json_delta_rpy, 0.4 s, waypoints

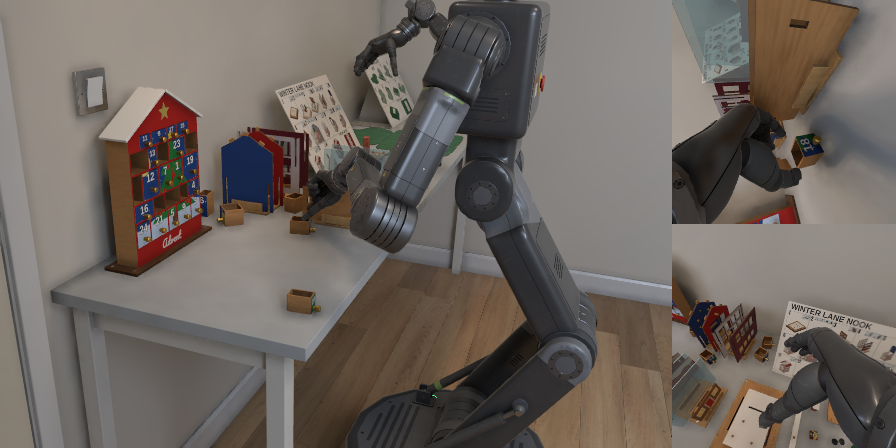R 381 -461 338, 0 50 -86, 100 0 0, 96, tips 15 -12 123, 21 106 124, 4 106 125, -13 107 122, -28 104 102. L 390 12 56, 69 17 -70, -23 97 0, 34, tips 15 -13 124, 15 -80 126, 6 -44 74, -10 -40 66, -22 -39 60. Base. Camera -179 1388 587, 32 -88 -35, -94 -35 3

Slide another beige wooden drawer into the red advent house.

{"right": {"position": {"x": 0.1, "y": 0.0, "z": -0.2}}, "left": {"position": {"x": 2.4, "y": -0.4, "z": -16.9}, "grip": 0.24, "thumb": {"thumb_x": 0.1, "thumb_y": -6.8, "thumb_z": 0.0}, "index": {"index_x": 0.0, "index_y": 8.6, "index_z": 0.0}, "middle": {"middle_x": 0.0, "middle_y": -0.2, "middle_z": -1.0}, "ring": {"ring_x": -0.1, "ring_y": 0.0, "ring_z": -0.3}, "little": {"little_x": 0.2, "little_y": 0.1, "little_z": 0.0}}, "base": {"forward": 0.2, "left": -0.2, "turn_left": 0.0}}
